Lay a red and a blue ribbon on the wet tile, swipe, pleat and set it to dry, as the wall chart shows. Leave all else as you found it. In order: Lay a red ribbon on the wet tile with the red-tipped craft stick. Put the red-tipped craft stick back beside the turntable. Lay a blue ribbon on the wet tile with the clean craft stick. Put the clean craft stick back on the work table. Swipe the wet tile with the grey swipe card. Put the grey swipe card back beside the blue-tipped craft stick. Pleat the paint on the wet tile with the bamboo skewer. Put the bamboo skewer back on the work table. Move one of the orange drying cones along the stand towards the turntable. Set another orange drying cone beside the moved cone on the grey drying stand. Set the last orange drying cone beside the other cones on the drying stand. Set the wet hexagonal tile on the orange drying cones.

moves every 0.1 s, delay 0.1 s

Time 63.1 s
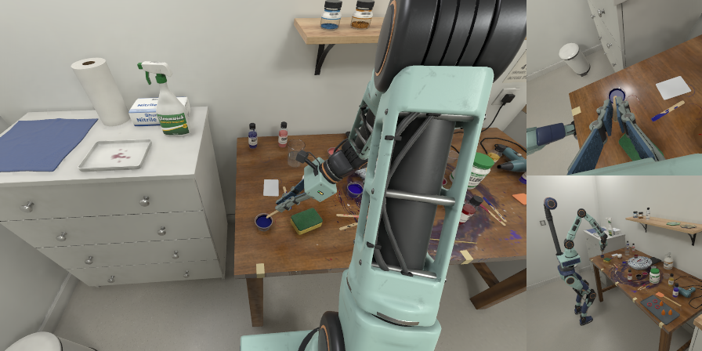C545 R511644360440580507511500599010e537517308 E496545

R494512501500500499500
R499513500
R500515500
R500515500
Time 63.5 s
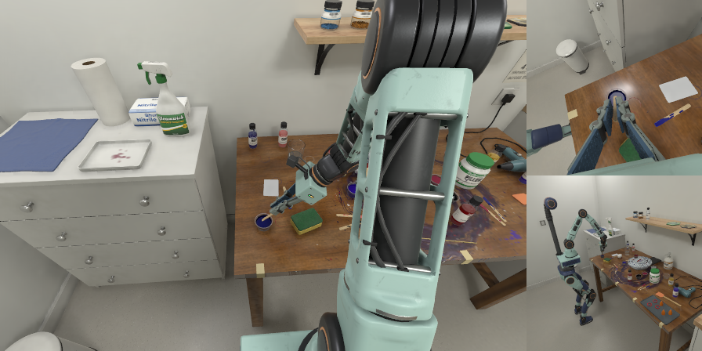C545 R508650361442581506511500599010e535519311 E496545

R500514500e499507510
R500511500
R500507500
R501504500
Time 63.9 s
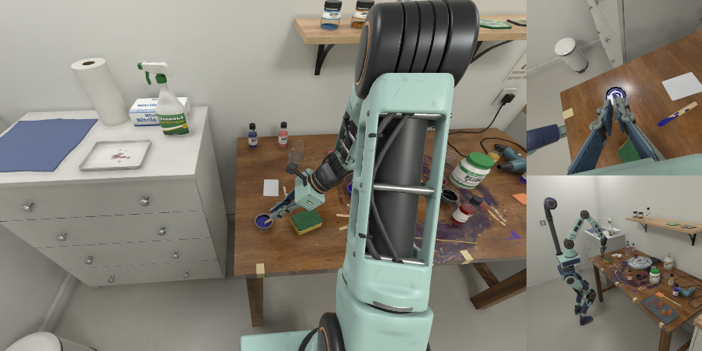C545 R507656361441581506511500599010e536523316 E496545

hold
hold
hold
hold
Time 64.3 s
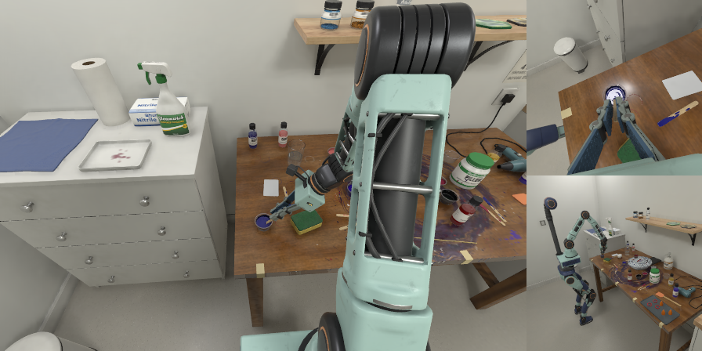C545 R508657361442581506511500599010e536523316 E496545

hold
hold
hold
hold
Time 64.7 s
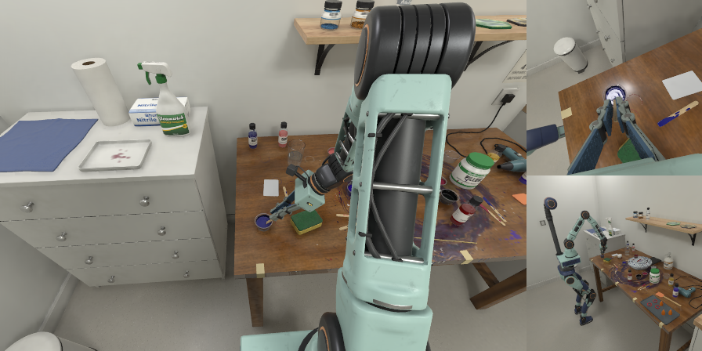C545 R508657361442581506511500599010e536523316 E496545

hold
hold
hold
hold
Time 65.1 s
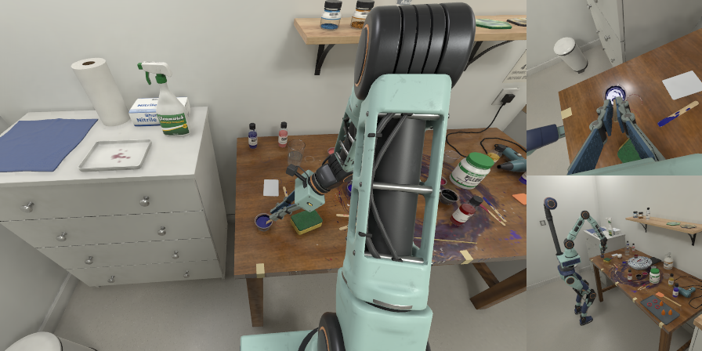C545 R508657361442581506511500599010e536523316 E496545

hold
hold
hold
hold
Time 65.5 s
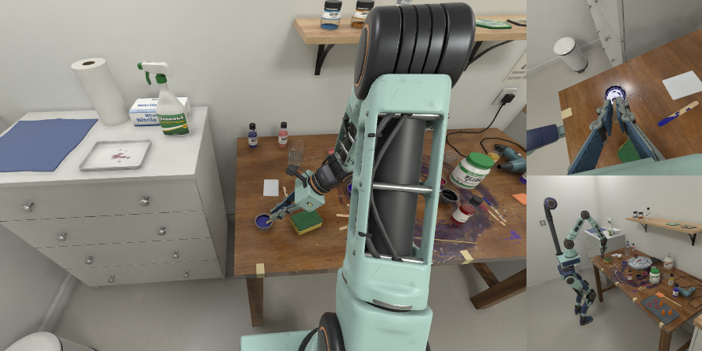C545 R508657361442581506511500599010e536523316 E496545

hold
hold
hold
hold
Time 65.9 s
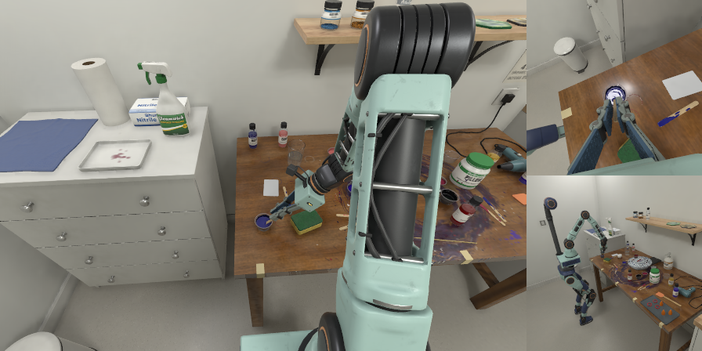C545 R508657361442581506511500599010e536523316 E496545

R500497500
R500494500
R500491500
R500487500
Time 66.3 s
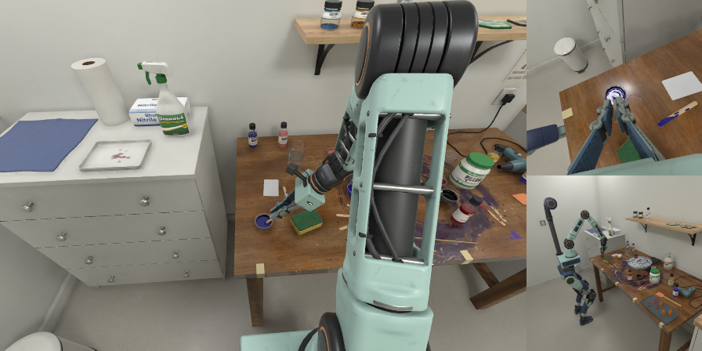C545 R508656361442581506511500599010e536522315 E496545

R501483500500501500500
R504480501
R511481504500503500500
R519482508500506501500
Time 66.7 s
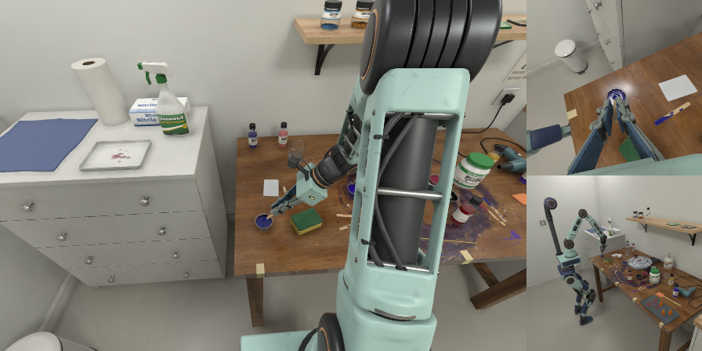C545 R508649361442581507512500599010e535518310 E496545

R530483512500509502500
R539485514500511502500
R546487516501512502500
R549488518501513502500
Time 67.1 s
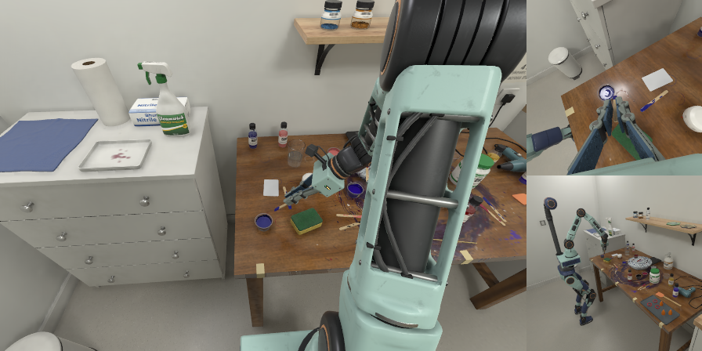C545 R521641366442580515525500597010e538516306 E496545

R551488519501515502500
R551488519501515502500
R551489518501514502500
R552489519501515501500
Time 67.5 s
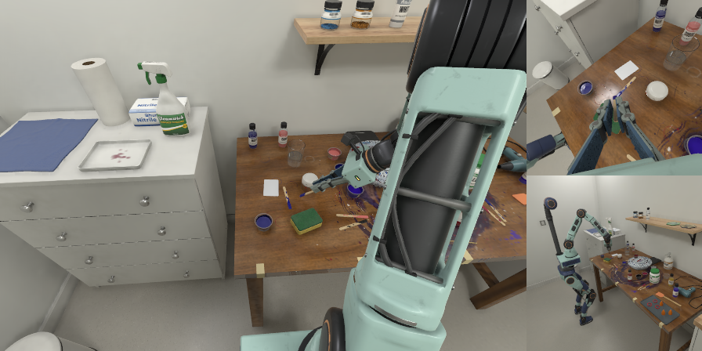C545 R543636374444578528545500589010e545517307 E496545

R551488519502515501500
R551487519502515502500
R552488519502515502500
R552489519502515501500
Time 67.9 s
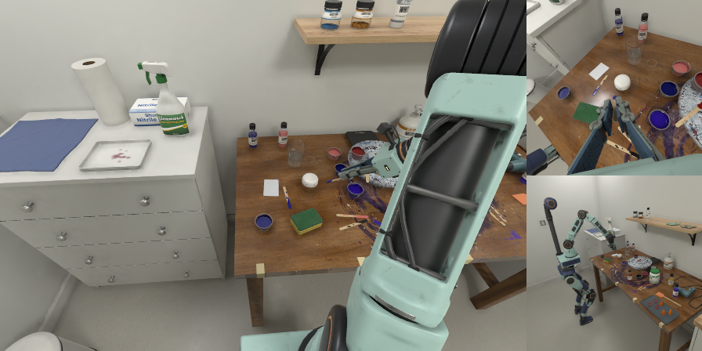C545 R566630383449576542564500577010e553520308 E496545

R551488518502515501500
R551487518502515501500
R551488518503515501500
R551488519503515501500
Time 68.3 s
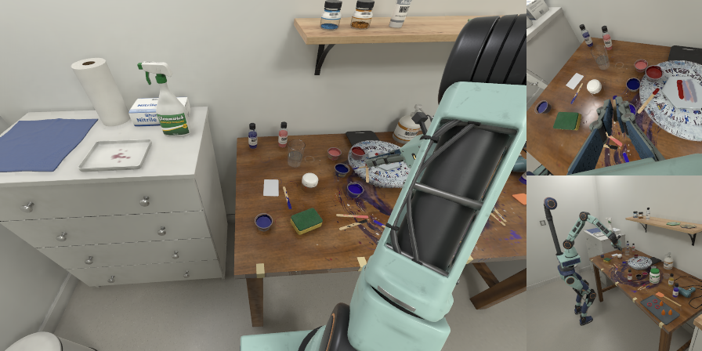C545 R589625391458574553579501561010e560524310 E496545

R550489518502514500500
R549491518502514500500
R543499516503513500500
R535508513503511500500
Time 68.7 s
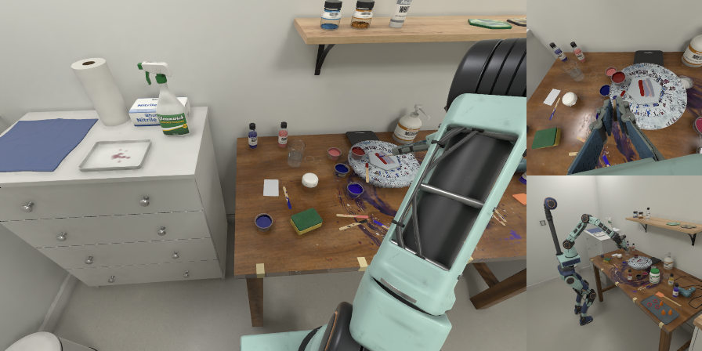C545 R611620399470571563590500543010e567530313 E496545

R523515509502508500500
R514518505501505500500
R507517502
R502514501
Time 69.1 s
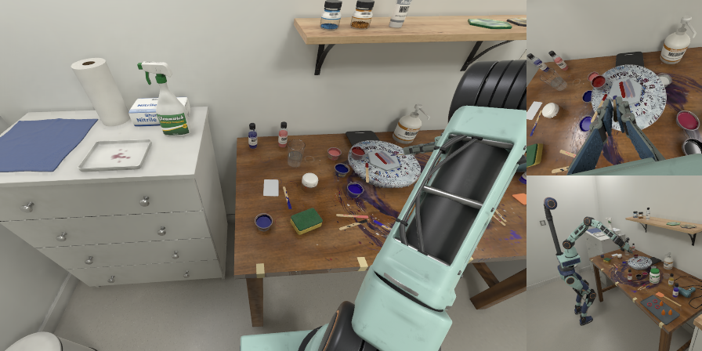C545 R622626403477570568595500532010e572536315 E496545

R499508501
R499503500
hold
hold
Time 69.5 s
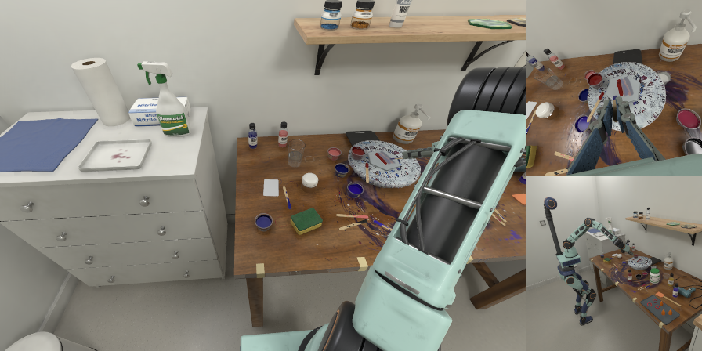C545 R623630404478570568595500531010e573538316 E496545

hold
hold
hold
R498502505
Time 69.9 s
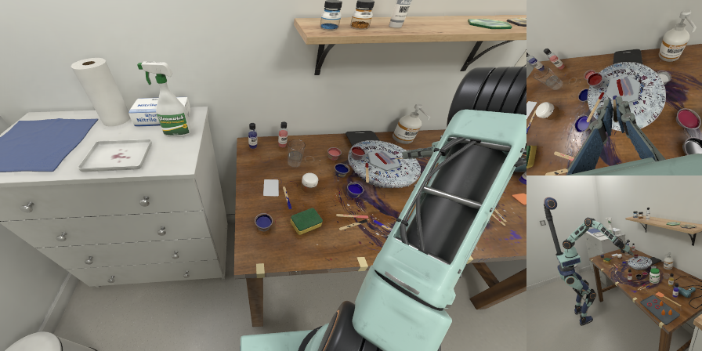C545 R623630404478570568595500531010e573538316 E496545

R496505511500499500500
R494508518500498500500
R493510522500498500500
R492511524500498500500
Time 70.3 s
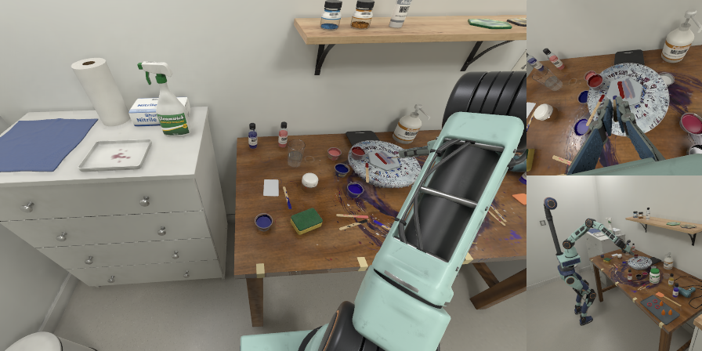C545 R621631408477570568595500533010e573541319 E496545

R492511525500498499500
R492511524500498499500
R492511522501498500500
R495511517
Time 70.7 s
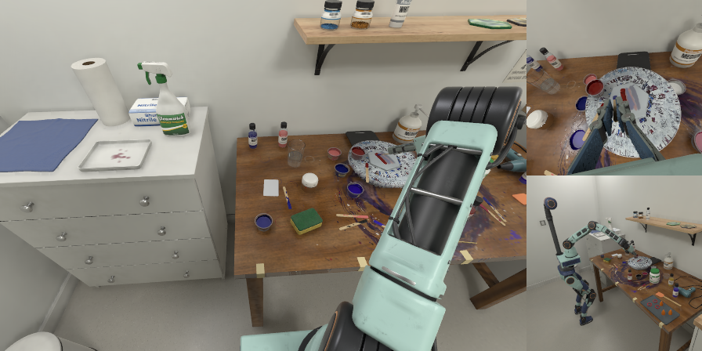C545 R618636419475570567593500536010e573548324 E496545

R498510510500499500500
R499508503
R500508498
R501506496501501500500
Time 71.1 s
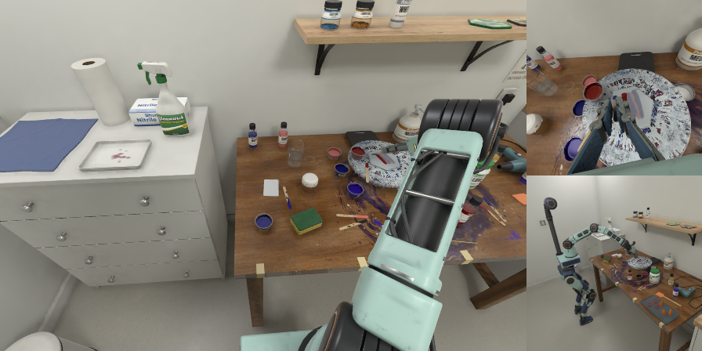C545 R616641424473570566593500538010e574554327 E496545

R502505496
R503504496
R503505496
R502504496
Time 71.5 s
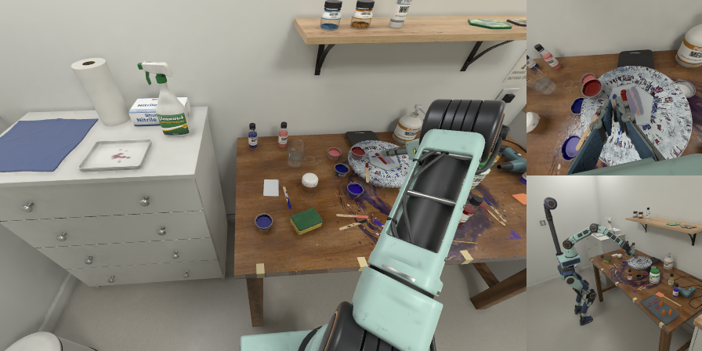C545 R617643422474569567593500537010e575553327 E496545

R501503497
R501501498
R501500498
R501499496
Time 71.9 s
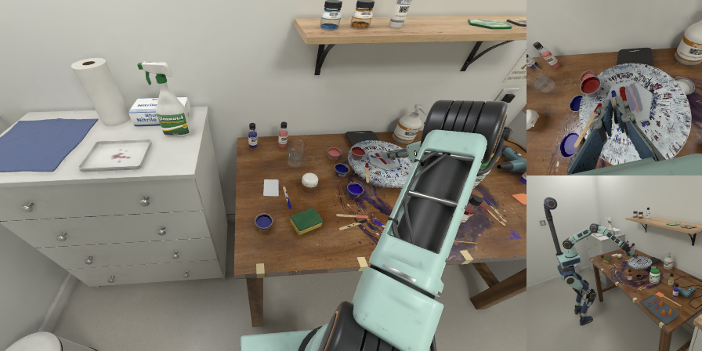C545 R618645421474569567593500537010e576554326 E496545

R502499494
R503499492
R504500491
R504501491
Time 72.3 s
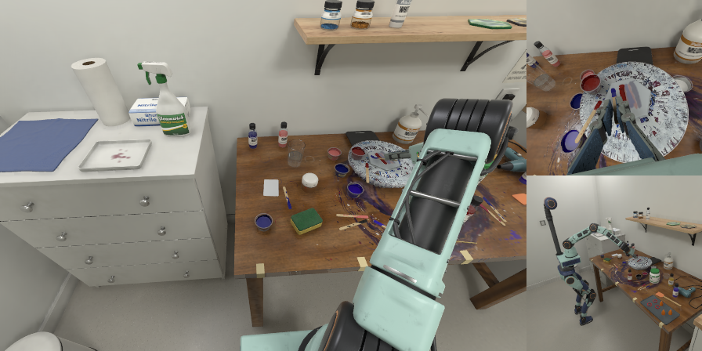C545 R619644418474569567593499537010e576552325 E496545

R503501492
R503500492
R504499491
R504500491
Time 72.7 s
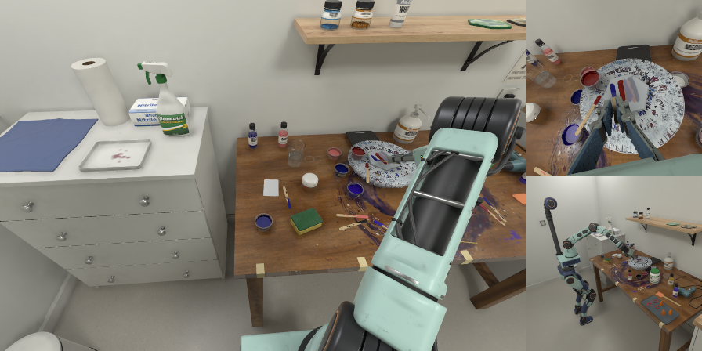C545 R620644415474569567593499537010e577551324 E496545

R503500492
R503500492
R503500491
R504500491
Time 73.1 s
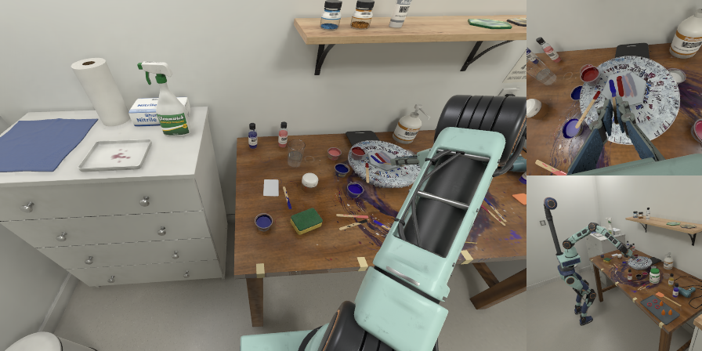C545 R622644411474569567593499537010e578550322 E496545

R504500492
R503497493
R502492494
R502485495
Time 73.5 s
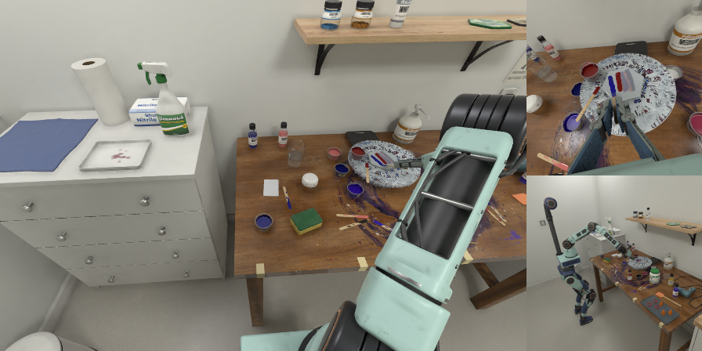C545 R623644407474569567593500537010e578548321 E496545

R501481496
R500483498
R500488499
hold
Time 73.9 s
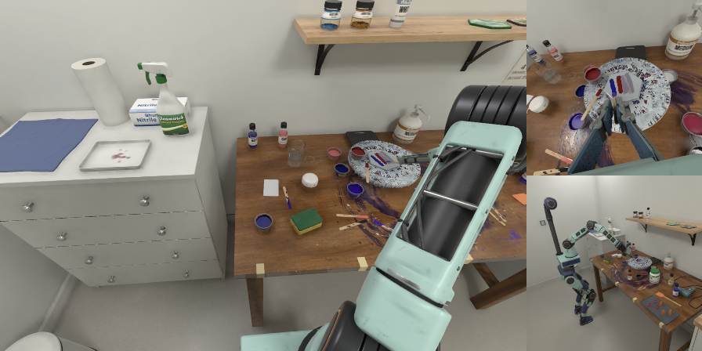C545 R624637405474569567593499537010e577544319 E496545

hold
R500500500
hold
R500499499500499500500
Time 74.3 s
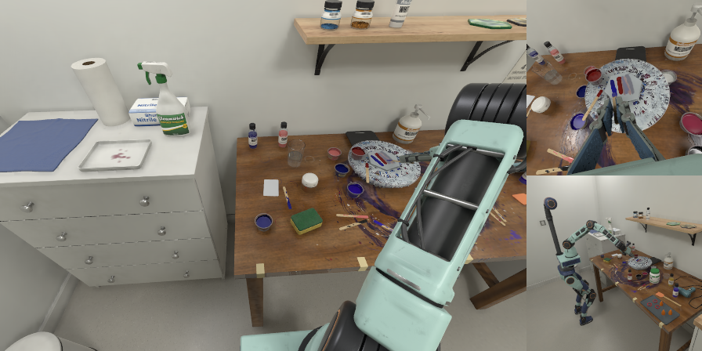C545 R624635405474570567593500537010e577544319 E496545

R502499495501498501500
R504500489503498502500
R506500480507496503500
R507499471509493505500
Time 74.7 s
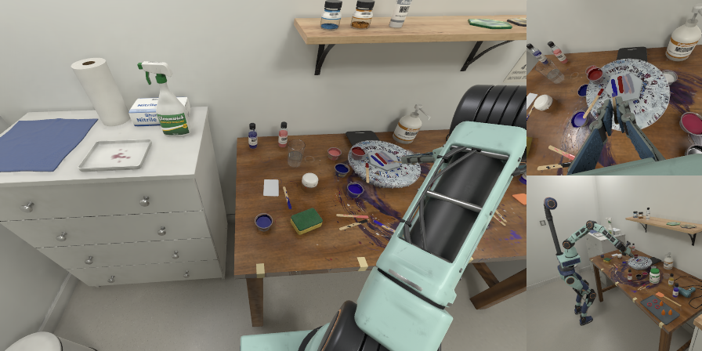C545 R625635403471568568592500539010e579544317 E496545

R510501463511491507500
R511506460512490507500
R511515463512491507500
R508524470509493506500
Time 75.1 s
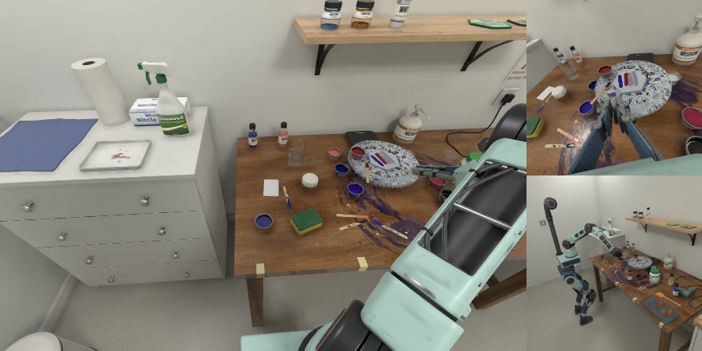C545 R629636388458553573587500550010e591549309 E496545

R505534481506495504500
R503540489503497502500
R501540495501499501500
R500535498
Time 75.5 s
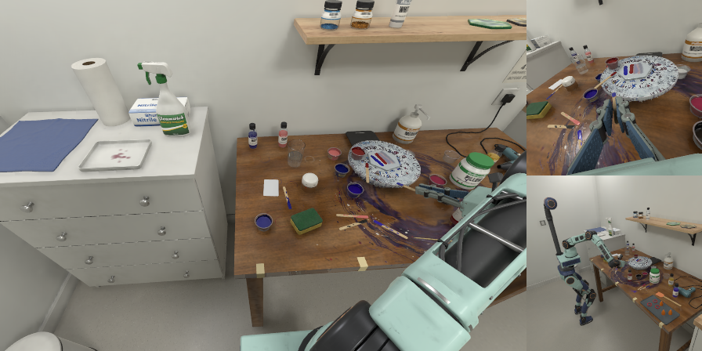C545 R631649378449543574582500557010e602564305 E496545

R500524500
R500516500
R500508500
hold
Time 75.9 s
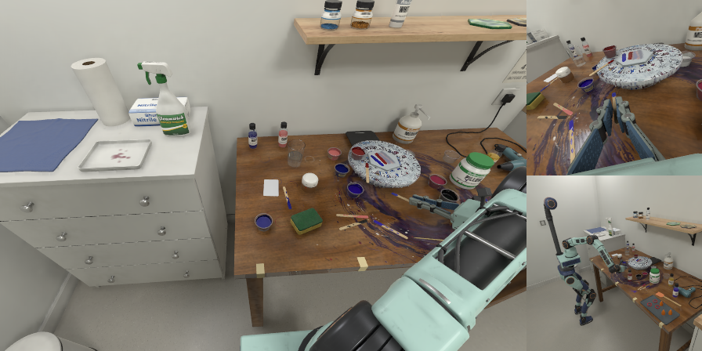C545 R631661378449543575582500557010e604573306 E496545

hold
R499503500
R499508500
R500513500501500500500
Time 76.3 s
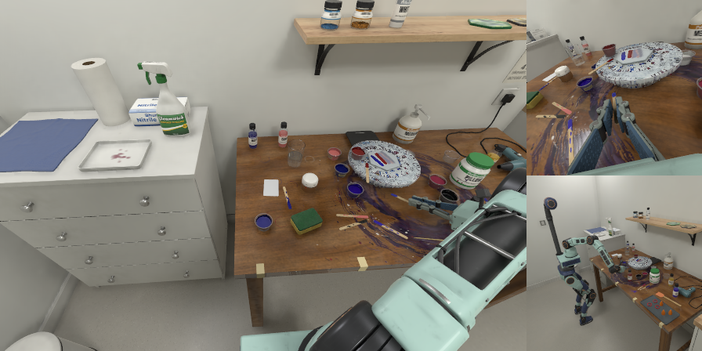C545 R631662378449543575583500556010e605574306 E496545

R500515500
R500514500
R500512500500501500500
R500509500
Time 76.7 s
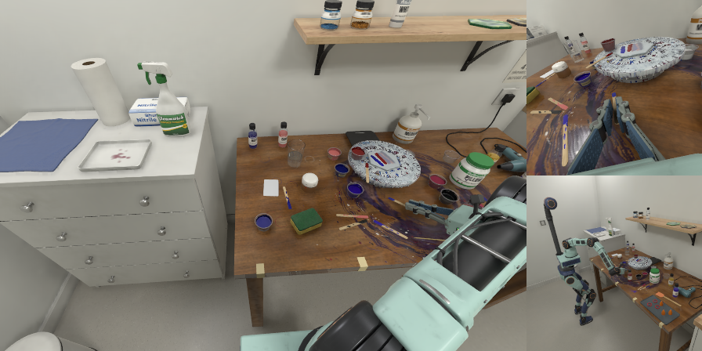C545 R631668378449542575582500557010e606579306 E496545

R500506500
hold
hold
hold
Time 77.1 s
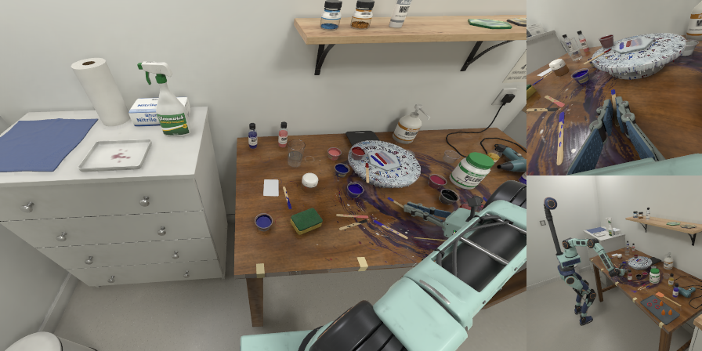C545 R631671378449542575583500556010e606581306 E496545

R500501500
R500502500
R500503500
R500503500
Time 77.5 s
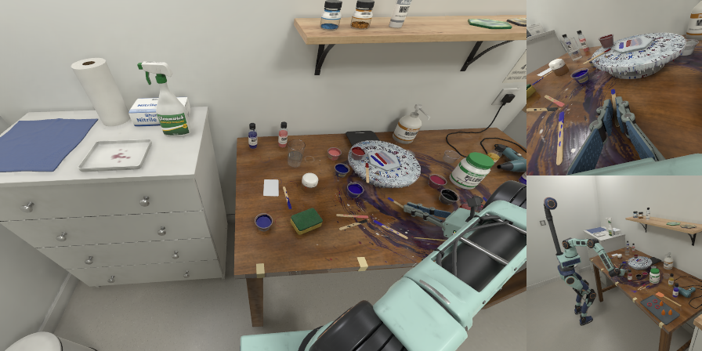C545 R631671378449542575583500556010e606581306 E496545

R500503500
R500502500
R500502500
hold
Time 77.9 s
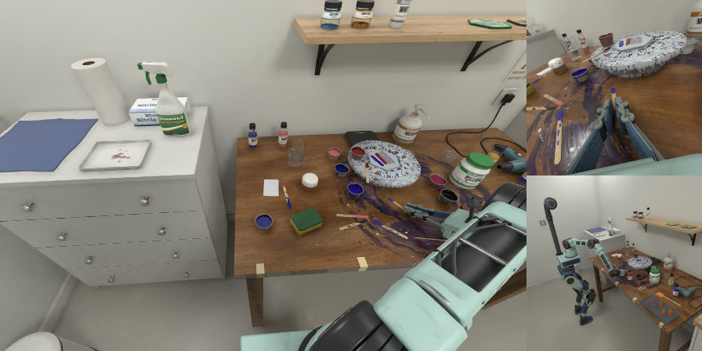C545 R631672378449542575583500556009e606582306 E496545

hold
hold
R500498500
R500496500
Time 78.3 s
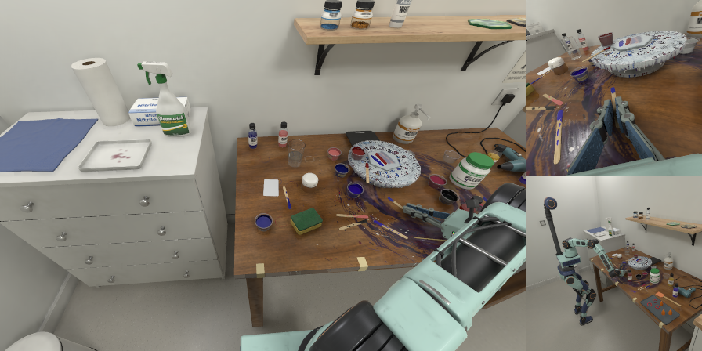C545 R631673378449542575583500556008e606582306 E496545

R501491498
R502486497
R503477496
R502470495500499500540
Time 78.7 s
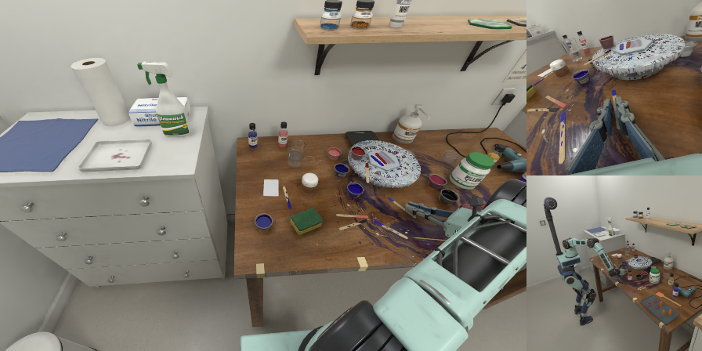C545 R632669377450542575583500556008e606579306 E496545

R495467497499498499540
R486468501497496498540
R473473506495492497538
R461480511493489495500
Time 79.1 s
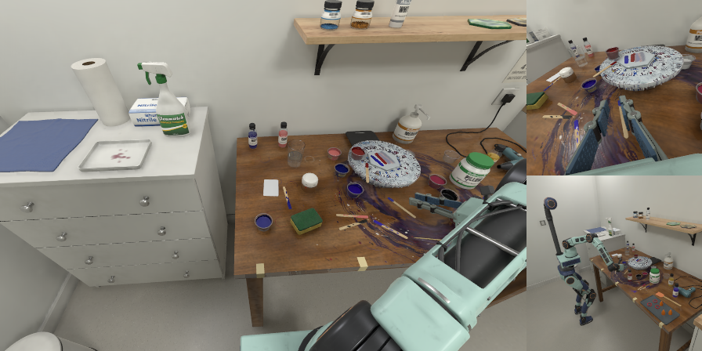C545 R629655376448545573581499558031e602566306 E496545

R450488515492487493500
R444494517492485492500
R441497518492484492500
R441498518492485491500
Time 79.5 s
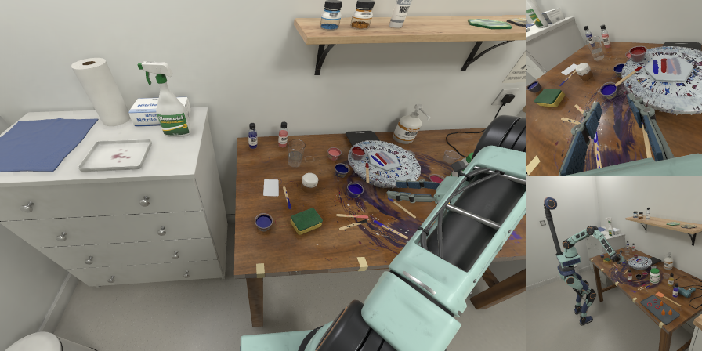C545 R609649382441557557569499572056e588553315 E496545

R441498518492485490500
R441497518493484490500
R442497518494484490500
R442498517494485489500
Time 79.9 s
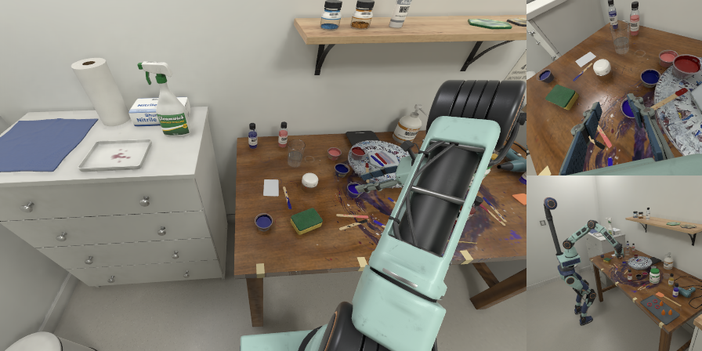C545 R582648390440572536550499586056e569544324 E496545

R441498518495485489500
R441497518496485489500
R442498518496485488500
R443499518497485488500
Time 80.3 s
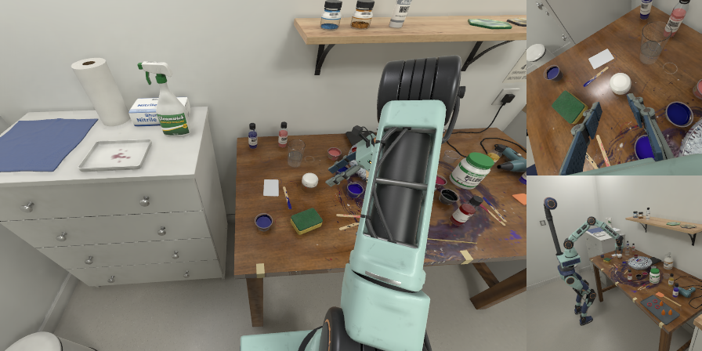C545 R556648397447583516529500596056e550539329 E496545

R449505516498487490500
R457513513499489492500
R470519509500492494500
R481521506500496496500
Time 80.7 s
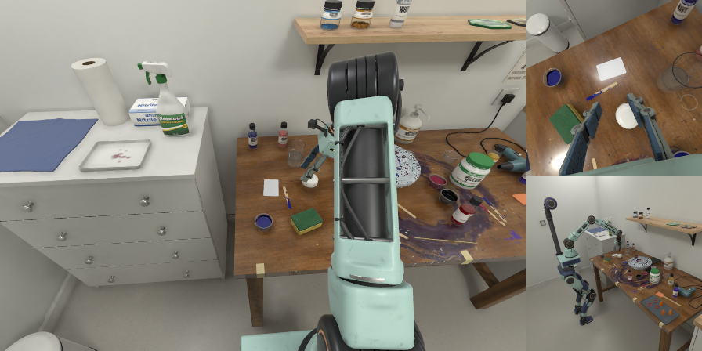C545 R534650404459591503508500600056e533541333 E496545

R491519503500498499500
R497515501
R500508500
hold
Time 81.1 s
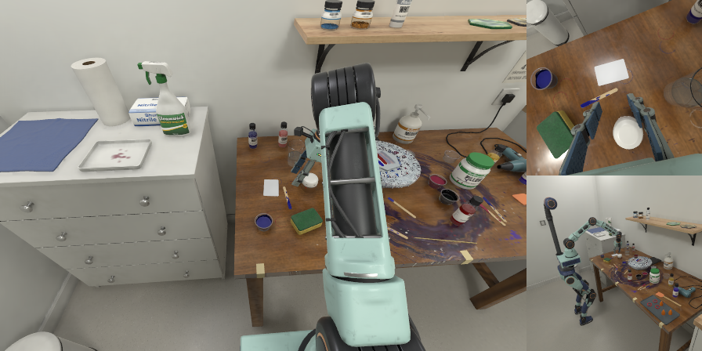C545 R529658406462593501504500600056e529545336 E496545

hold
hold
R496502501
R490504502500500499500
